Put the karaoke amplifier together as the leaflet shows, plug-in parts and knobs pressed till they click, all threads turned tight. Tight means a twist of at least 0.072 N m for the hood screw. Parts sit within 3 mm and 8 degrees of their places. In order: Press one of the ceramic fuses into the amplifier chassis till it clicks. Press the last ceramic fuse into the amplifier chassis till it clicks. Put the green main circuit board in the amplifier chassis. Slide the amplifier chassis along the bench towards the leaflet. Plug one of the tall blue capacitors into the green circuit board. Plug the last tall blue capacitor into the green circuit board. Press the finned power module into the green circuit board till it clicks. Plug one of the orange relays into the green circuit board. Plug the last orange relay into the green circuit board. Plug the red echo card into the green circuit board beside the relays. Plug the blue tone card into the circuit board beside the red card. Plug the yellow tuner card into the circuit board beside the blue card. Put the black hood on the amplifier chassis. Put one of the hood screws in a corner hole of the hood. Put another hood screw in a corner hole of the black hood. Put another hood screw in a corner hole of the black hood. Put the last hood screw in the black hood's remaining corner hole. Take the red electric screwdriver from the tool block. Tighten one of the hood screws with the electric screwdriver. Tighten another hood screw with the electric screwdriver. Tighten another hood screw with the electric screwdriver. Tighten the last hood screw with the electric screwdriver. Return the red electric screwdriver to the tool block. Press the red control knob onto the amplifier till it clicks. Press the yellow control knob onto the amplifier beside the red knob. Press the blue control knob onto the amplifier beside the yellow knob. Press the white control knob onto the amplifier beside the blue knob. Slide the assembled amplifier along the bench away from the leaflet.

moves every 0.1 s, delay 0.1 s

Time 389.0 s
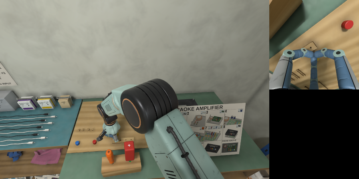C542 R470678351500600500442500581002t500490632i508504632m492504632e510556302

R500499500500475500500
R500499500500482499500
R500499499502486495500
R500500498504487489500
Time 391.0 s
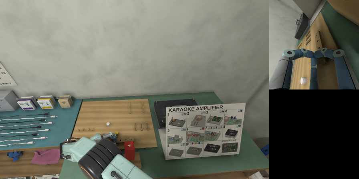C542 R474681349586531541472595487002t500491632i508504632m492504632e478606288

hold
hold
R500502500
R500505500
R500505500
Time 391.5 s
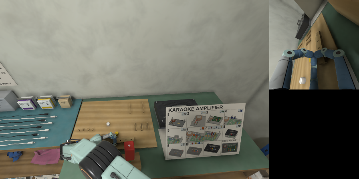C542 R474682348586531541472595487002t500491632i508504632m492504632e478608288

R500504500
R500503500t500504497m502498499
R500503500
R500504500
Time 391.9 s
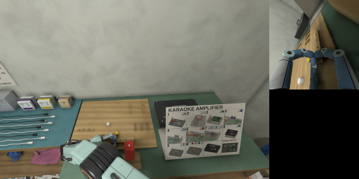C542 R474683349586531541472595487002t500491632i509504632m491502632e478609288

R500504500
Rm504502499
hold
hold
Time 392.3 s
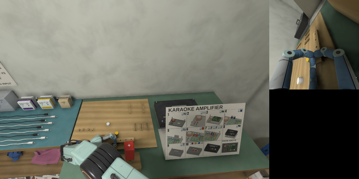C541 R474684349586531541472595487003t500491631i509502632m490501632e478610288

Rt500502499i498500500m502501500
Rt500499500i499500500m500499500
Ri501501500m499501500
Rt500499500
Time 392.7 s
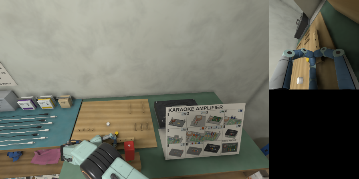C541 R474684349586531541472595487004t500490632i509502632m490500632e478610288

hold
R500500500
R499499500
Ri501502501
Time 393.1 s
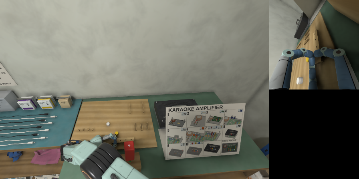C542 R474684349586531541472595487005t500489632i510502631m489500632e478610288

R499500499t500499500i503503501m498503501
Rm498503500
Rm498504500
Ri502502500
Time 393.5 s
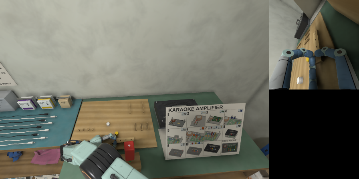C542 R474684348586531541472595487009t500489632i512504632m487501632e478610288

hold
hold
R500497500i500501500
R500490500
R500485500i499499500
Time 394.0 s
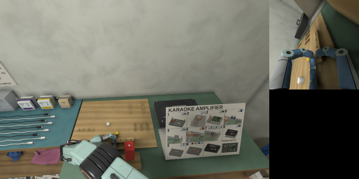C542 R474682348586531541472595487011t500488632i514506632m487504632e478607288

R500484500t500499500i498499500
R500488500i498500500m501501500
Rt500499501i499501501
R500499500t500499501m501502501
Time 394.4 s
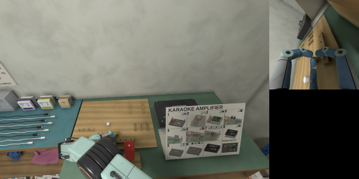C542 R474677348586531541472595487010t500488632i512506632m487505632e478602288

Rm501501500
Ri500501500
R500499500501500503500t500496500i502502500m498502500
R500497500504502507500
R500496500508505514500
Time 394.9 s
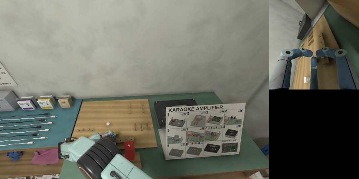C542 R474676348585533542469594488013t500485633i513507633m487507633e479600288

R500496501511509521500
R500495501513513526500
R500496500515516530500
R501496500515519532500
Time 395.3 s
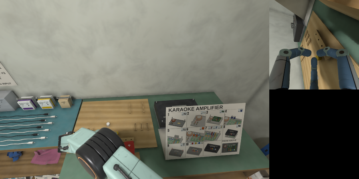C542 R473675348575556536436575516017t500483633i514508633m486508633e483584291

R501496500513522532500
R500496501511524531500
R501497501510526530500
R501498501508528529500
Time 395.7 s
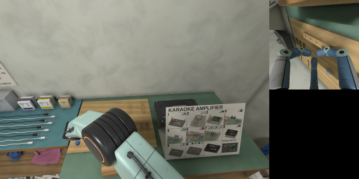C542 R473675348556578527422540548017t500483633i514508633m486508633e492566293

R501498501505529528500
R501498501503530527500
R501498501500531525500
R501499501498531523500
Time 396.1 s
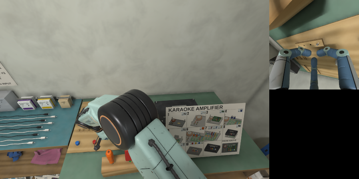C542 R472674348529595514442505581017t500483633i514508633m486508633e503556296

R501500501496530521500
R501500501496524517500
R501500501496518512500
R501503500497511507500
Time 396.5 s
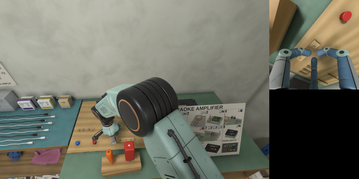C542 R472674349503600502482499598017t500483633i514508633m486508633e511552299

R500509500498505504500
R500510500
R500506500
hold
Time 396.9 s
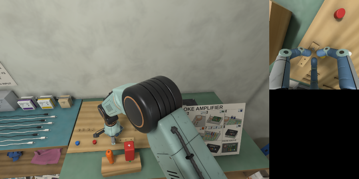C542 R472677349500600500487500599017t500483633i514508633m486508633e512553301

hold
hold
R501508500t500501500
R502515499
R501516500
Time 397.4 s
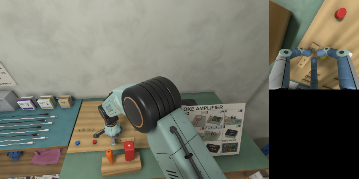C541 R472680349500600500487500599017t500483633i514508633m486508633e511555302

R500513500
R500509500
R500506500
R500503500
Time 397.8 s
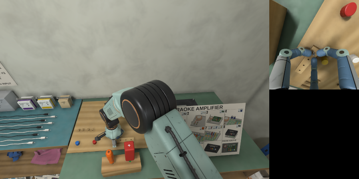C542 R472685348500600500487500599016t500484633i514508633m486508633e510558303

hold
hold
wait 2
R500500499i499500500m501500500
Rt500502499i497498498m503498498
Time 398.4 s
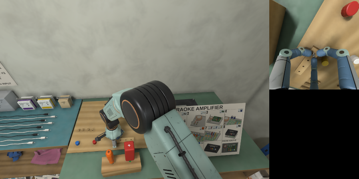C542 R472685348500600500487500599016t500484633i514508633m486508633e510558303

Rt500503500i497499500m503498500
Rt500502499i497498499m502498499
Rt500499500i500500501m499500500
Rt500501500m500500501
Rm500500501
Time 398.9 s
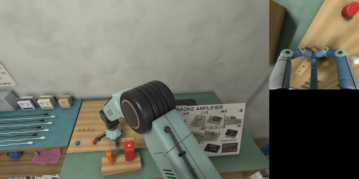C542 R472685348500600500487500599011t500486632i512507633m488507633e510558303

Rt500501500
hold
hold
hold
Rt500505501i496497500m505498500
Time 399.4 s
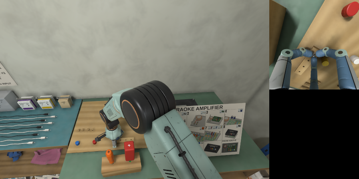C542 R472685348500600500487500599011t500487632i512507633m488506633e510558303

hold
Rt500505500i495497500m505497500
Rt500499499m500500499
Rt500502498i497499497m503497497
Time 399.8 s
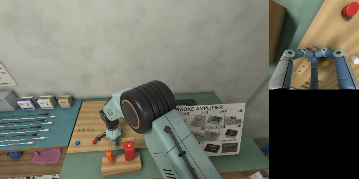C541 R472685348500600500487500599004t500490633i509505634m491506634e510558303

Rt500504497i495498496m506496495
Rt500504498i498499497m504497497
Rt500503499i498499498
hold
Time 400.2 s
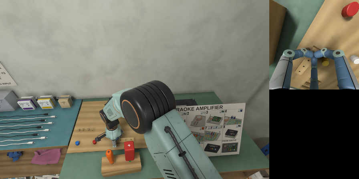C541 R472685348500600500487500599003t500491632i508505633m491506633e510558303

hold
R499500500i497498498m505497497
R498500500t500503498i497498497m505496496
hold
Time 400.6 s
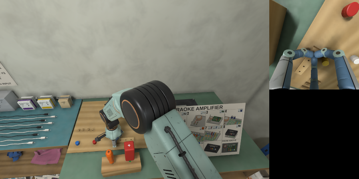C542 R472685348500600500487500599003t500490633i508504632m491505633e510558303

hold
R500500500
R500498500
R500497500
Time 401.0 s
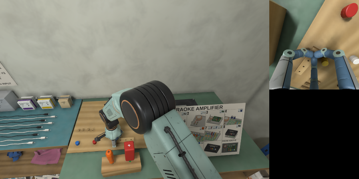C542 R472685348500600500487500599003t500490633i508504632m491505633e510558303

R500497500
hold
hold
hold
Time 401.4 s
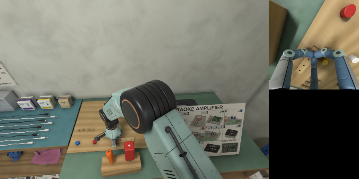C542 R472684348500600500487500599003t500490633i508504632m491505633e510557303

R500497500
R500494500
R500492500
R500491500
hold
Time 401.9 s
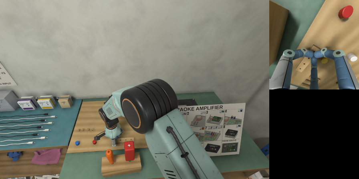C542 R472681348500600500487500599003t500490633i508504632m491505633e511555302

R500498500
hold
hold
R500491500
R500482501
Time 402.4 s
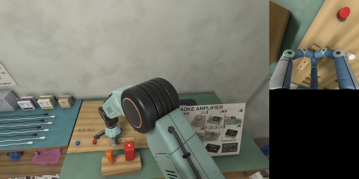C542 R472679348500600500487500599003t500490633i508504632m491505633e511554301

R503481503t500504498i498498499m506496496
R506484506
R509487510
R512488513
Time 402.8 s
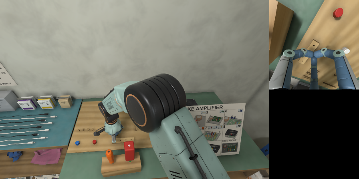C542 R474672350500600500487500599003t500490633i508504632m492505633e514550300

R516490516500501499500
R518491518
R521492521500501500500
R524492524500501500500
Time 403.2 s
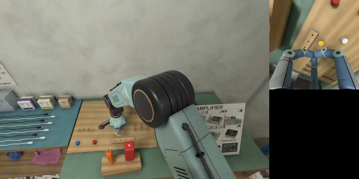C542 R481667357500600500488500599003t500490633i508504632m492505633e519549302

R527493525500501500500
R528493525500501500500
R528493524500502500500
R527494522
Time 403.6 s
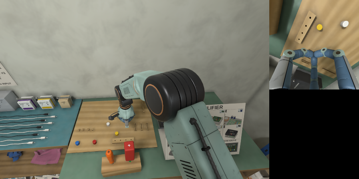C542 R493664368500600500489500599003t500490633i509504632m492505633e526550306

R530494521500501499500
R533494522500502499500
R534494521500503500500
R534494520
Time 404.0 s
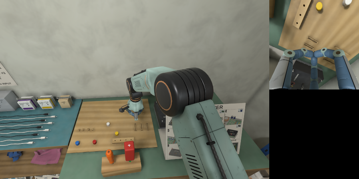C542 R506661378500600500492500600003t500490633i509504632m492505633e533552310

R534495517500502500500
R533496516501503500500
R531497514501503499500
R531497512500503499500
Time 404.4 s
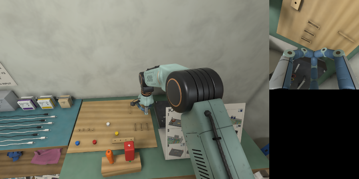C542 R523659387500600500496500600003t500490633i509504632m492505633e540554313

R531498510500503500500
R532498510500503500500
R537499508500504500500
R544499508499505500500
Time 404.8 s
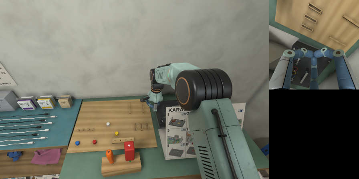C542 R535658390500600500501500600003t500490633i509504632m492505633e547555315

R548499508499506501500t500505496m505496496
R549500507498507501500
R547500506498507501500
R544500505497507502500
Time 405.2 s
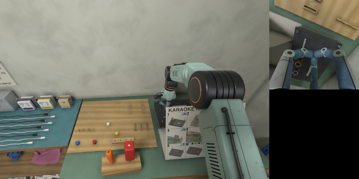C542 R556658394498600497510503599003t500490633i508504633m492505633e558559317

R541500503497507502500
R539500501498507501500
R538500499498506501500
R537499498497506502500
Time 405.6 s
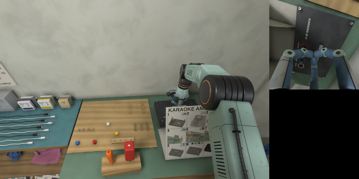C542 R574658395495600494520507598003t500490633i509504633m492505633e568563319

R534500497497506501500
R532500496498505501500
R530500494498504501500
R529500492498504500500
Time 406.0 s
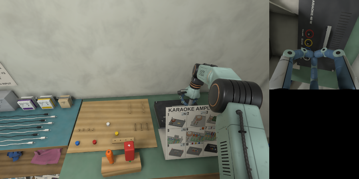C542 R589658393492599491528511595003t500490633i508504633m492505633e576568319

R526501491498504500500
R525501490498504501500
R525502487499503501500
R525504485499503500500
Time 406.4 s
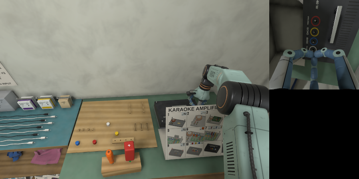C542 R601658389490599489533514593003t500490633i509504633m492505633e582568317

R524504485498503500500
R522505487498503500500
R518507489499502500500
R513510492499502500500
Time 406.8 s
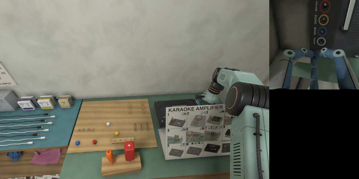C542 R611660383489599487537516591003t500490633i508504633m492505633e587568315

R506514496
R502517499
R500511500
hold
